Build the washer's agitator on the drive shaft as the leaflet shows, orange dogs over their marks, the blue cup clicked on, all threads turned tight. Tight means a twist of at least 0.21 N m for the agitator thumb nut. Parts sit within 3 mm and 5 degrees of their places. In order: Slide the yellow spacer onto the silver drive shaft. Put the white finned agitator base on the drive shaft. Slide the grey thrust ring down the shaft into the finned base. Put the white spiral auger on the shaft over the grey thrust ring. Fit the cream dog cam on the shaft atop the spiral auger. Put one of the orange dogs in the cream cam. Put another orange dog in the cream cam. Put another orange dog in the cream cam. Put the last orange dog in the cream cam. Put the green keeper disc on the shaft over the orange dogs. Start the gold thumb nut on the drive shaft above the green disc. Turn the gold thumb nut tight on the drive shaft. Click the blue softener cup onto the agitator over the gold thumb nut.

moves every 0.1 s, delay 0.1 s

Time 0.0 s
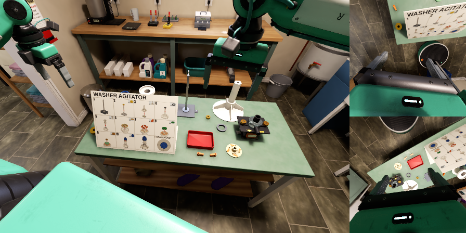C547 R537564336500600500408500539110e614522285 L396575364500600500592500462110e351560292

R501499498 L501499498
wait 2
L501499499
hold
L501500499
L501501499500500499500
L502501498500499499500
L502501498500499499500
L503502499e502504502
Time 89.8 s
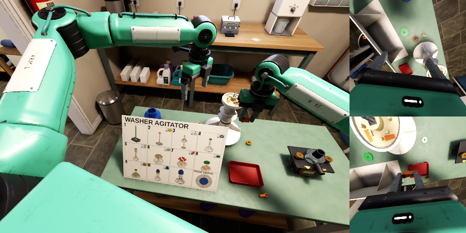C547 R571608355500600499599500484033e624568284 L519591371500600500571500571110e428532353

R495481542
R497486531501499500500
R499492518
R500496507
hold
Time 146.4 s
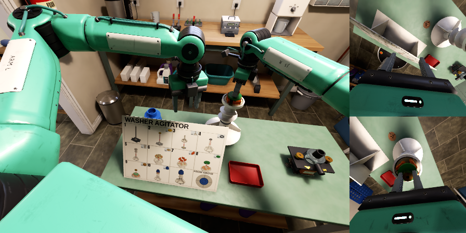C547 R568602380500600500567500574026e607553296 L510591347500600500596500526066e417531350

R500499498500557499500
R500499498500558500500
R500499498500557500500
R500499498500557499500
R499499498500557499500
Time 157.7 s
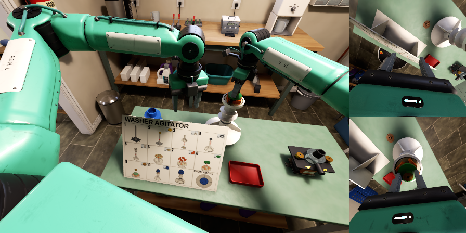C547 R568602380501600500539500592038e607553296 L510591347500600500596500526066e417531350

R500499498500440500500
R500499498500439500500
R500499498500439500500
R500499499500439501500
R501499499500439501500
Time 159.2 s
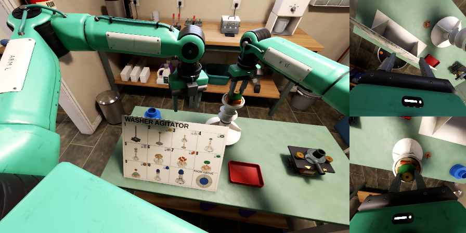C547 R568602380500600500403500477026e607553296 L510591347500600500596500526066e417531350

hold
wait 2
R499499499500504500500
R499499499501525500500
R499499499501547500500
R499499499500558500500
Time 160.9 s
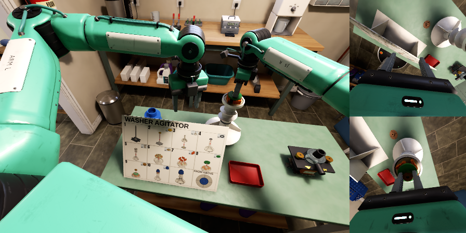C547 R568602380500600500561500580026e607553296 L510591347500600500596500526066e417531350

R500499498500561499500
R500499498500561499500
R500499498500561499500
R499499498500561499500
R499499498500560499500
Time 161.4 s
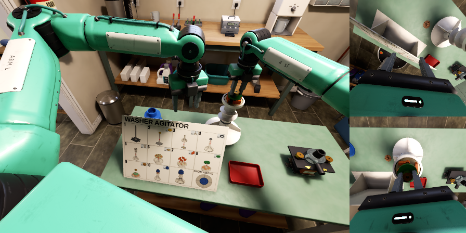C547 R568602380500600500598500481026e607553296 L510591347500600500596500526066e417531350

R499499498500560499500
R499499498500561499500
R499499498500560499500
R499499498500560500500
R499499498500561500500
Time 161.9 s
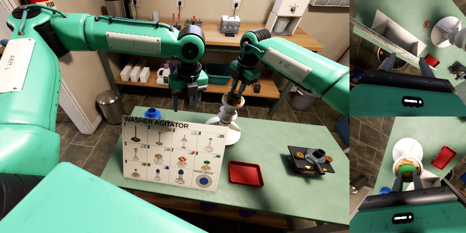C547 R568602380500600500528500404026e607553296 L510591347500600500596500526066e417531350

R499499498500561500500
R499499498500561500500
R499499498500556500500
R499499498500536500500
hold
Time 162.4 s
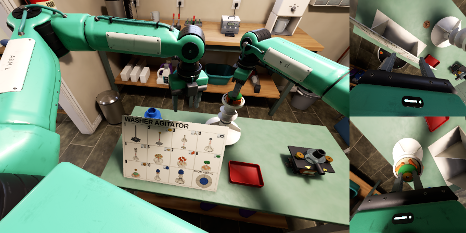C547 R568602380500600500431500428026e607553296 L510591347500600500596500526066e417531350

R499499498500502500500
hold
R499499499500500500512
hold
hold
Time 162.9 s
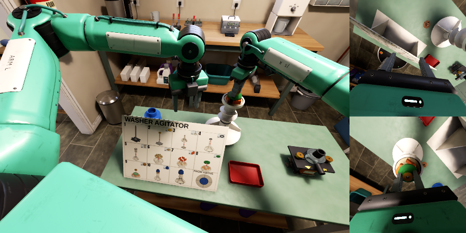C547 R567602380500600500427500432038e607553296 L510591347500600500596500526066e417531350

hold
R501499498500496500500
R501499498500478500500
R500499498500458500500
R500499498500449500500
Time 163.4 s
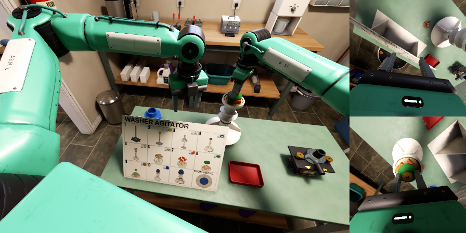C547 R567602380500600500460500409038e607553296 L510591347500600500596500526066e417531350

R500499499500447500500
R501499499500446500500
R501499498500446500500
R501499498500446500500
R500499498500446500500
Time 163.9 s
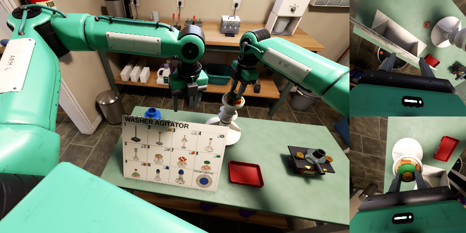C547 R568602380500600500554499416038e607553296 L510591347500600500596500526066e417531350

R500499499500446500500
R500499499500446500500
R500499499500446501500
R500499498500446501500
R501499498500447500500
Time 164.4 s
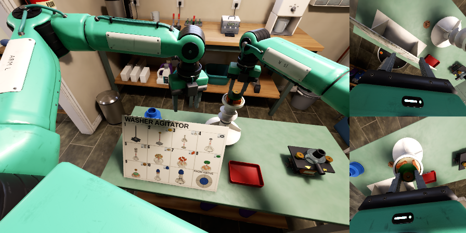C547 R567602380500600500599500488038e607553296 L510591347500600500596500526066e417531350

R501499498500447500500
R500499499500446500500
R500499499500449500500
R500499498500468500500
hold
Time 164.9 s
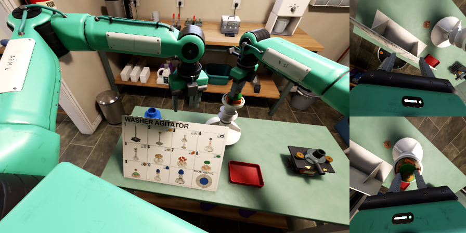C547 R567602380501600500574500567038e607553296 L510591347500600500596500526066e417531350

R501499498500498501500
hold
hold
R500499499500500500462
hold
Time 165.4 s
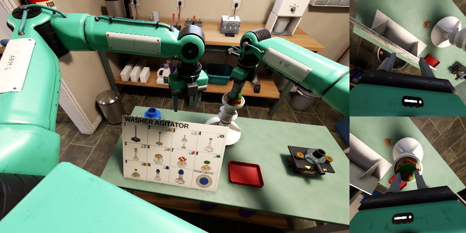C547 R568602380500600500573500568030e607553296 L510591347500600500596500526066e417531350

hold
hold
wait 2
R499499498500504500500
R499499498500525500500
R499499498500548500500
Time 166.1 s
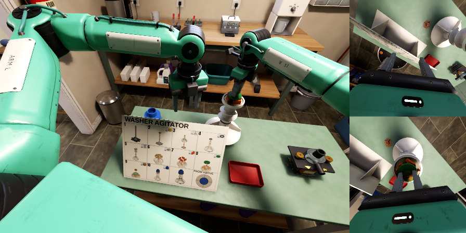C547 R568602380500600500582500557026e607553296 L510591347500600500596500526066e417531350

R500499498500560499500
R500499498500562499500
R500499498500562499500
R499499498500561499500
R499499498500561499500
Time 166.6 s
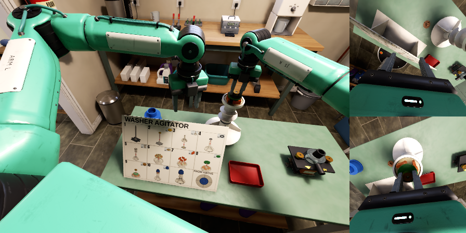C547 R568602380500600500588500452026e607553296 L510591347500600500596500526066e417531350

R499499498500560499500
R499499498500551499500
R499499498500540499500
R499499498500530500500
R499499498500522500500
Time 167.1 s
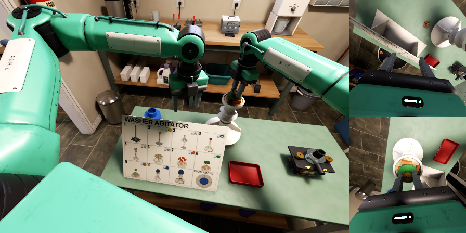C547 R568602380500600500523500403026e607553296 L510591347500600500596500526066e417531350

R499499498500512500500
R499499498500505500500
hold
hold
R499499498500501500512 L494507507500502500514
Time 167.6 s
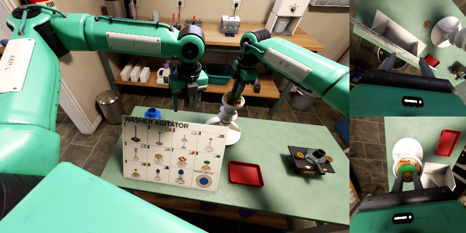C547 R568602380500600500513500401026e607553296 L510591347500600500596500526066e417531350

L487517516500504500500
L478527526500505500500
R499497498 L474532532500506500500
R500488496 L471536537500508500500e477520496
R502479492 L472536538500508500500e481518496
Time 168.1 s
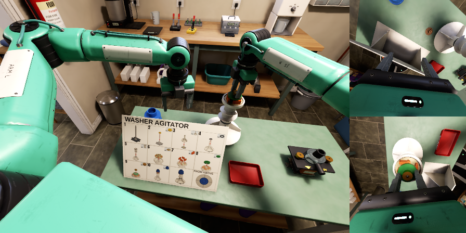C547 R567601380500600500512500401038e608552296 L499606362500600499599500516080e407541349

R506480476 L471537538501508500500e484519496
R509487458e533502479 L472537537501508500500e485520496
R511492446 L472536537501508500500e489519497
R512494442 L472537537500508500500e493517498
R511495441 L471537538500508500500
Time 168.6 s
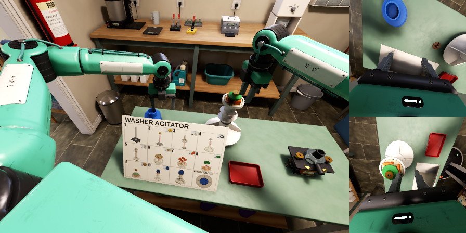C547 R571594359500600501512501401038e625552284 L483626383500600499600500501080e399550347

R511495441 L471537538501507500500
R511494442 L473534536501507500500
R511494442 L476531532501507500500
R510495446 L482524525501505500500
R509496452 L488516516501503500500
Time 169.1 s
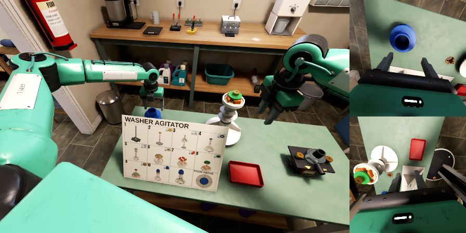C547 R576592330500600501512501401038e641552266 L469644401500600500599500489080e399559347

R507497462 L494507508
R505497474
R503498486
hold
hold
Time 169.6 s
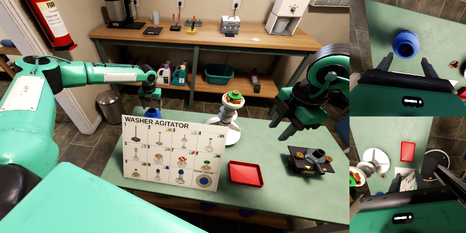C547 R579591319500600501512501401038e646552258 L467646403500600500599500488080e399560347

hold
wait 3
L501499499
hold
hold
hold
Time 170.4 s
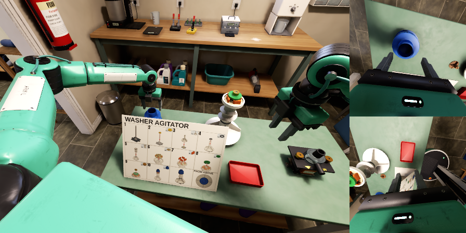C547 R579591319500600500512500401038e646552258 L467646403500600500599500488080e399560347

L497508503500501500500e505502502
L494517506e507507503
L494522505e509510504
L497522503
L499519501
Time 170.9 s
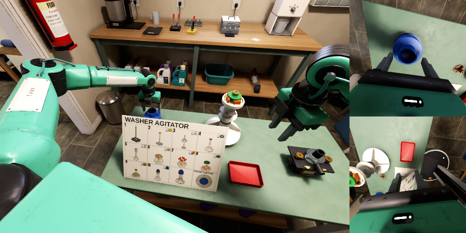C547 R579592319500600500512500401038e646552258 L465655405500600500599500487080e401564348

L500515499
L500508499
L500501499
hold
hold
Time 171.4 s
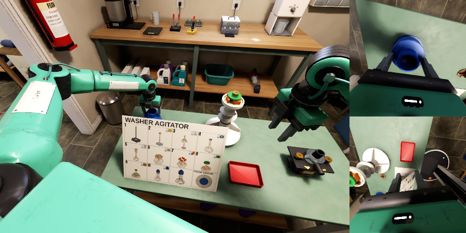C547 R579592319500600500512500401038e646552258 L465660406500600500599500487080e402566348

L500499499500500500460
L500499499500500500460
L500499499500500500460
L500499499500500500460
L500497499500500500490
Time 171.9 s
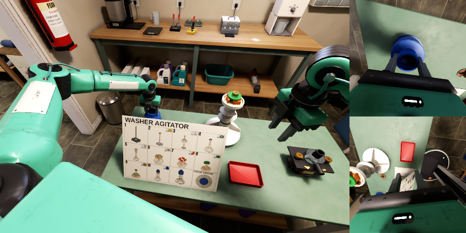C547 R579592319500600500512500401038e646552258 L465660406500600500599500487052e402566348

L502486499500499500490
L506473498500498500490
L518463496500496500500e506485504
R500499498 L532459493500493500500e514483507
L542460492500490500500e524484511
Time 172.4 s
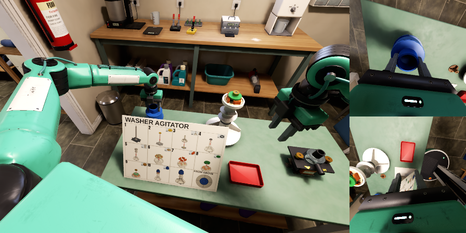C547 R579591319500600500512500401038e647552258 L472646404500600500600500493052e404560349

L548461492500489500500
L548464492500489500500
L548464491500488500500
L548463491500488500500e537484510
L548463491500489500500
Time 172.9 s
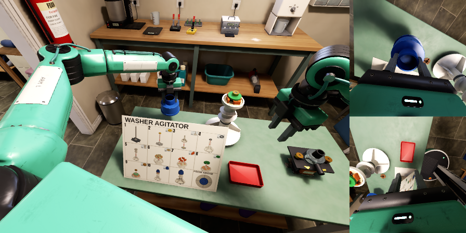C547 R578591319500600500512500401038e646552258 L498627401500600500599500515052e419552354

L549463491501489500500
L549463491501488500500
L548463491500488500500e545484504
L548463491500489500500e545482501
L548464491500489500500
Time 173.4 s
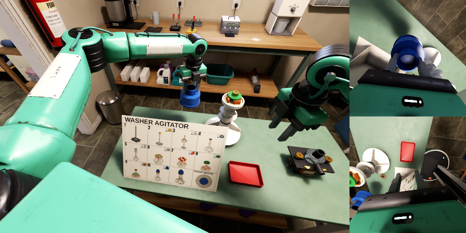C547 R578591319500600500512500401038e646552258 L524607397500600500594500535052e440543356

L548464491501488500500
L548464492501488500500
L547464492500489499500
L545466492500490499500e549485488
L540469493501490500500e547487486
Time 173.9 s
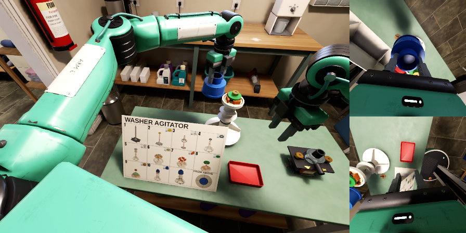C547 R578591319500600500512500401038e646552258 L551588392500600500583500556052e464535353

L530475494501492500500e538493488
L521483494500495499500e528499492
L511491496e515500495
L504497497499499498500
hold
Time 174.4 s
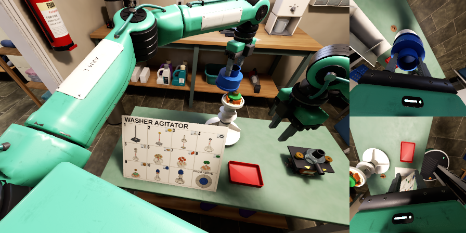C547 R578591319500600500512500401038e646552258 L559581391500600500579500561052e475532349

hold
hold
hold
L497499500
L496499500
hold
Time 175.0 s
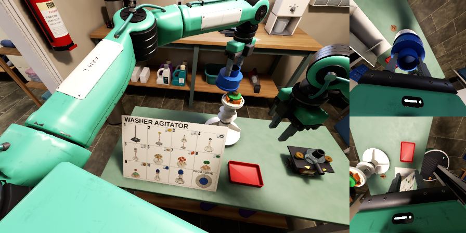C547 R578591319500600500512500401038e646552258 L559582391500600500579500561052e475532349

hold
hold
L506499488
L513500478
L516505474
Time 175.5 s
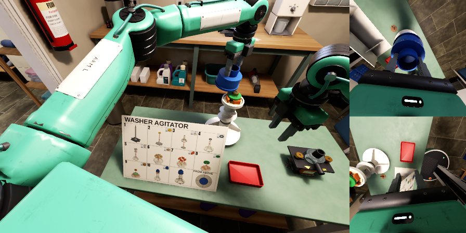C547 R578591319500600500512500401038e646552258 L560582388500600500579500561052e476532349

L513510477
L508515485
L502516494
L498516499e502507501
L498515500
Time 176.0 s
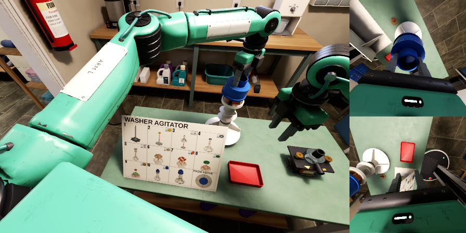C547 R578591319500600500512500401038e646552258 L565589381500600500579500561052e477535349

L498508499
L498504499
hold
hold
hold
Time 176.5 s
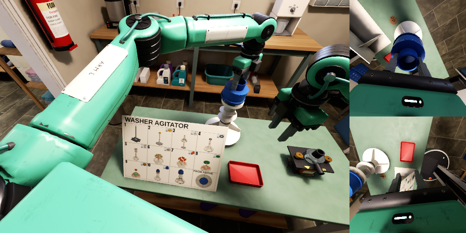C547 R578591319500600500512500401038e646552258 L566591381501600499579500561052e477536350

L498505499
L498507499
L499509500
L499512500
L499514500
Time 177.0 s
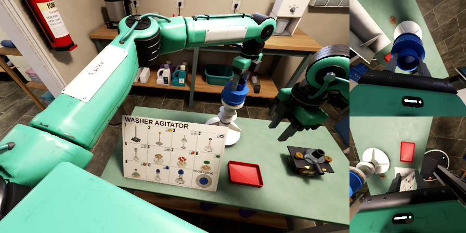C547 R579591319500600500512500401038e646552258 L566591382502600499579499561052e477537350

L499516499
L499518499
L500520498
L501512499
L500511498
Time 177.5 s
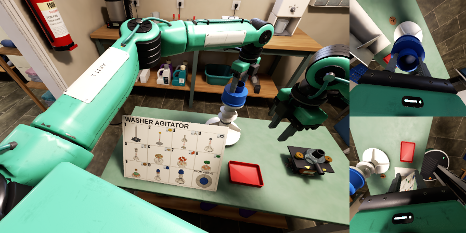C547 R579591319500600500512500401038e646552258 L566595382501600499579500561052e477538350

L500514498
L500516498
L500519498
L501521498
L501522498
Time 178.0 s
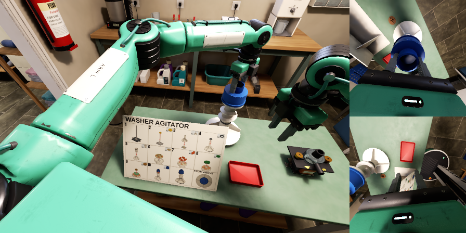C547 R579591319500600501512500401038e647553259 L566596382503600501579497561052e477539351

L501500501499500500500
hold
hold
hold
hold
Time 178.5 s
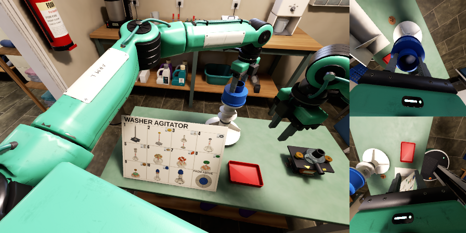C547 R578591319500600500512500401038e646552258 L565596382501600500579499561052e476539350

L498499499
L499500499
L499502499
L499503499
L499505499
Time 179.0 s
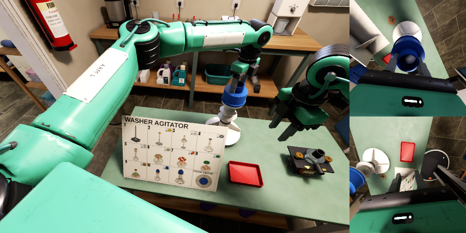C547 R578591319500600500512500401038e646552258 L565596382502600500579498561052e476539351

hold
R499500500 L499505499
hold
hold
L499502500
L498498500
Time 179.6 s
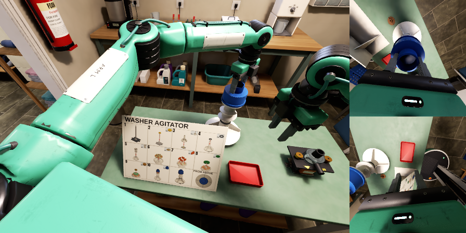C547 R578591319500600500512500401038e646552258 L566596382502600501579498561052e476539351

L498495500
L498493500
L498491499
L498491499
L498494499
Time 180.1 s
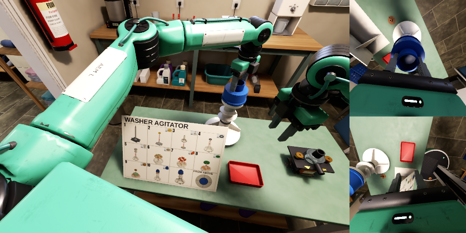C547 R578591319500600500512500401038e646552258 L565593382503600500579498561052e476538350

hold
hold
hold
L498501499
L498503499
L499504500
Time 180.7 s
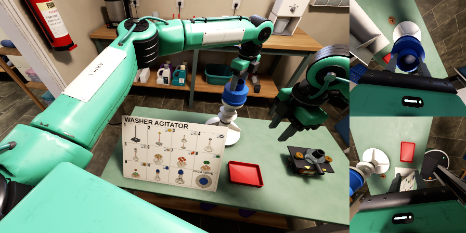C547 R578591319500600500512500401038e646552258 L565594382503600500579498561052e475538351

L499504500
L499505499
L498504499
L498504499
L499505500e503501499
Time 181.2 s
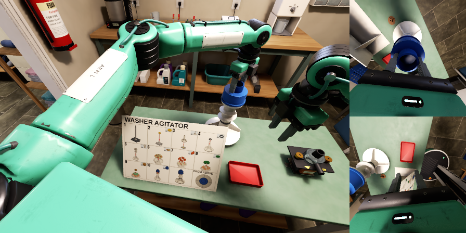C547 R578591319500600500512500401038e646552258 L565596382502600500579498561052e476539351

L499507500
L499509500
L499511500
L499513500
L499515500
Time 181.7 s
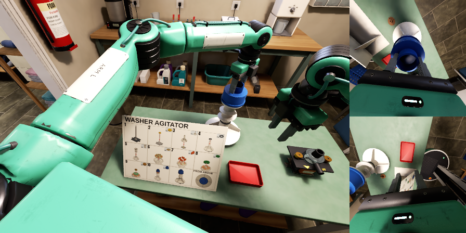C547 R579591319500600501512501401038e646553259 L566596383501600502579498561052e477539351

L499517500
L499519500
L499520501499500498500
hold
L498500502500500499500
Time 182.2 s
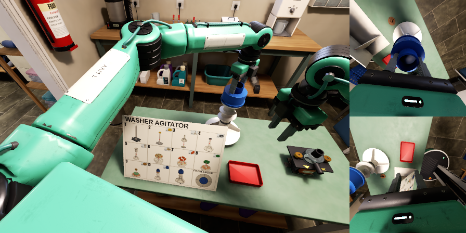C546 R579591320500600501512501401038e646553260 L566597383501600501579498561052e478539352

hold
hold
hold
hold
L498501501
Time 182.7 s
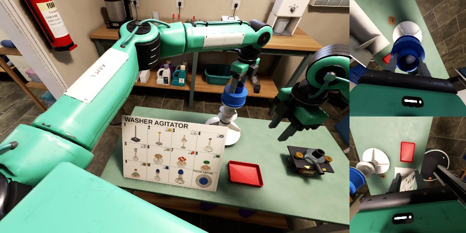C547 R578591319500600500512500401038e646552258 L565596382502600500579498561052e476539351

L497500501501500499500
hold
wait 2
L498499499500500500500
hold
hold
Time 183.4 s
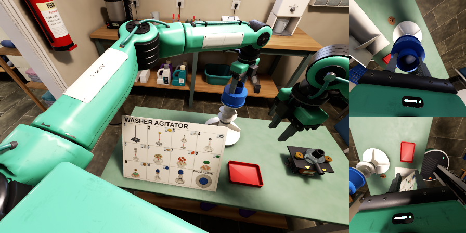C547 R578591319500600500512500401038e646552258 L565596382502600500579498561052e476539351

hold
hold
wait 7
L498499499500500500518
hold
hold
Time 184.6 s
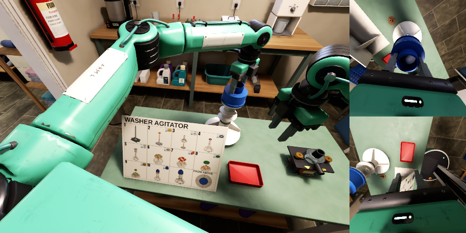C547 R578591319500600500512500401038e646552258 L565596382502600501579498561070e476539351

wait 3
L499498499
L499488500500500499500
L497476500
L485468496
L472467490
